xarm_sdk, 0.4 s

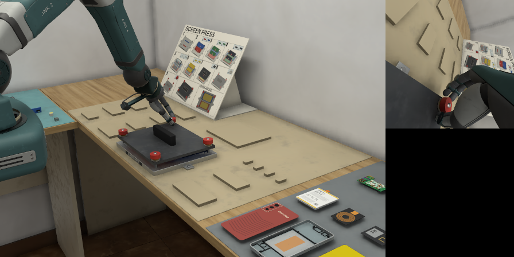R 625 321 53, 46 -21 -86, 44 90 2, 32, tips 15 23 124, 24 70 125, 7 71 125. Base. Camera -45 -924 568, 48 80 -36, 85 -53 -3
arm.set_servo_cartesian([625.4, 321.0, 52.9, 178.9, 30.4, 153.5])
arm.set_gripper_position(283)
arm.move_thumb(15.0, 23.3, 124.3)
arm.move_index(23.8, 70.0, 125.4)
arm.move_middle(6.7, 70.5, 125.4)
base.move(0.0, 0.0, 0.0)

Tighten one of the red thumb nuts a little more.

arm.set_servo_cartesian([625.6, 320.2, 52.4, 178.6, 21.9, 145.5])
arm.set_gripper_position(197)
arm.move_thumb(15.1, 26.4, 123.4)
arm.move_index(23.8, 65.3, 125.4)
arm.move_middle(6.7, 66.0, 125.5)
